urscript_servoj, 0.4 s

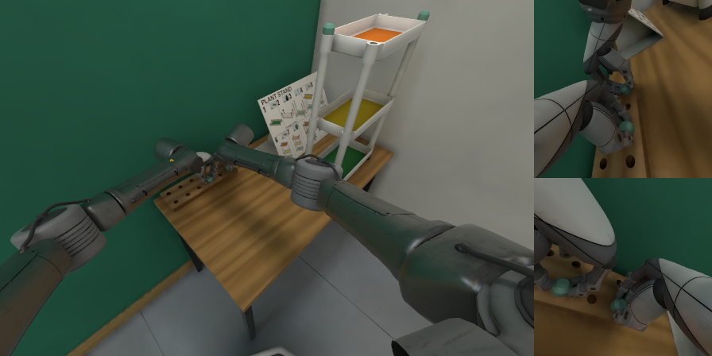R joints 64 11 -59 39 44 -44 31, 853 -51 36, 0 0 -100, 96 27 -1, 18, tips 16 33 134, 26 68 135, 6 68 135, -11 44 67. L joints 60 21 -61 58 60 -45 5, 802 36 37, 0 0 -100, -75 66 0, 18, tips 16 -33 134, 25 -67 136, 6 -68 135, -11 -44 68. Torso joints 594. Base. Head -15 45. Camera 135 -21 675, 68 -18 -71, -26 -97 0
servoj([1.1145, 0.1949, -1.0359, 0.6798, 0.7658, -0.7745, 0.5328]) # right
rq_move(210) # right
set_thumb([0.016, 0.033, 0.134]) # right
set_index([0.026, 0.068, 0.135]) # right
set_middle([0.006, 0.068, 0.135]) # right
set_ring([-0.011, 0.044, 0.067]) # right
servoj([1.0555, 0.3586, -1.0689, 1.0064, 1.0526, -0.7780, 0.0812]) # left
rq_move(210) # left
set_thumb([0.016, -0.033, 0.134]) # left
set_index([0.025, -0.067, 0.136]) # left
set_middle([0.006, -0.068, 0.135]) # left
set_ring([-0.011, -0.044, 0.068]) # left
set_torso([0.594])
set_base([0.000, 0.000, 0.0000])
set_head([-0.2628, 0.7864])

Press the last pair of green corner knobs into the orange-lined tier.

servoj([1.1031, 0.3093, -0.9891, 0.9368, 0.7153, -0.9386, 0.6138]) # right
rq_move(247) # right
set_thumb([0.018, 0.060, 0.123]) # right
set_index([0.024, 0.054, 0.130]) # right
set_middle([0.006, 0.056, 0.130]) # right
set_ring([-0.011, 0.045, 0.062]) # right
servoj([1.0712, 0.3973, -1.0789, 1.0807, 1.0463, -0.8101, 0.1337]) # left
rq_move(248) # left
set_thumb([0.018, -0.060, 0.125]) # left
set_index([0.024, -0.050, 0.130]) # left
set_middle([0.006, -0.055, 0.130]) # left
set_ring([-0.011, -0.045, 0.063]) # left
set_base([0.000, 0.000, 0.0006])
